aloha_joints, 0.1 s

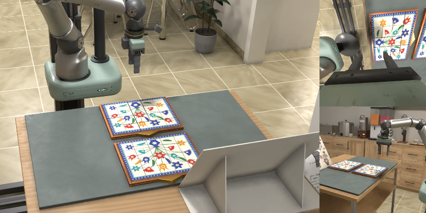R joints 41 36 92 100 -37 83 -33, 449 175 181, 0 0 -100, 100 0 0, 62. Torso joints 361. Base. Camera 2056 -270 1069, -80 27 -54, 30 95 5
[0.708, 0.635, 1.612, 1.751, -0.643, 1.448, -0.573, 0.56, 0.361, 0.000, 0.000, 0.000]

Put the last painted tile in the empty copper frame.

done
